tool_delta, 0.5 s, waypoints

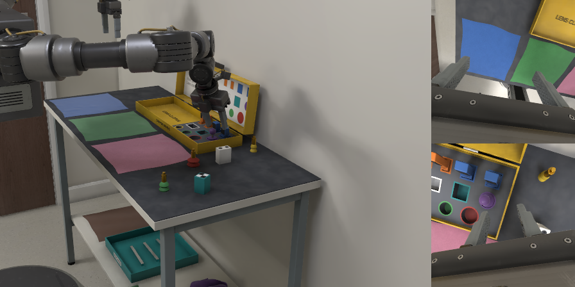R 13 544 1566, 22 93 30, 86 -3 -51, 48. L -394 343 2039, 0 100 0, 53 0 -85, 110. Base. Camera 1436, 1 36 93, 100 -2 0

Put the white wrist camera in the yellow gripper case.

R471530491518495450504 L500500500 B500500500
